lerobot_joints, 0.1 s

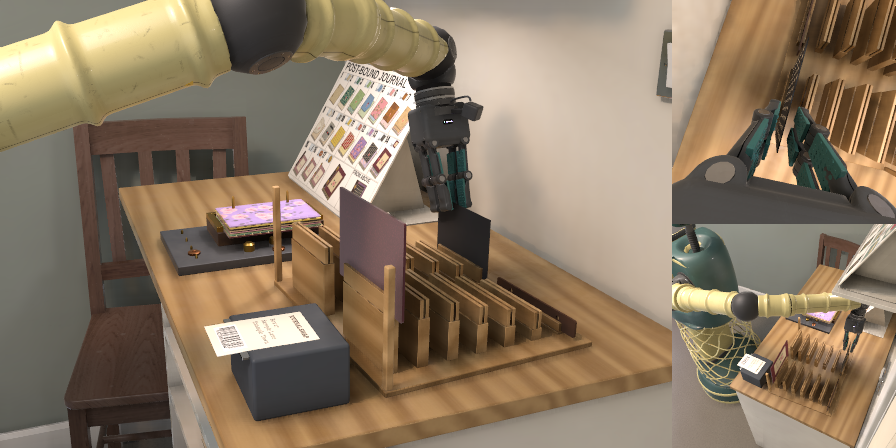R joints 109 -3 64 59 106 91 132, 888 125 117, 8 -33 -94, -97 -24 0, 22. Torso joints 516. Base. Camera 505 -993 463, 17 93 -31, 98 -18 0
{"j1.pos": 109.0, "j2.pos": -2.7, "j3.pos": 63.5, "j4.pos": 59.2, "j5.pos": 105.6, "j6.pos": 91.1, "j7.pos": 131.8, "grip.pos": 19, "t1.pos": 515.9, "forward.pos": 0.0, "left.pos": 0.0, "turn_left.pos": 0.0}

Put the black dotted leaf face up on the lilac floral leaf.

{"j1.pos": 108.6, "j2.pos": -2.8, "j3.pos": 63.4, "j4.pos": 59.2, "j5.pos": 105.5, "j6.pos": 90.8, "j7.pos": 131.9, "grip.pos": 19, "t1.pos": 516.0, "forward.pos": 0.1, "left.pos": 0.1, "turn_left.pos": 0.0}
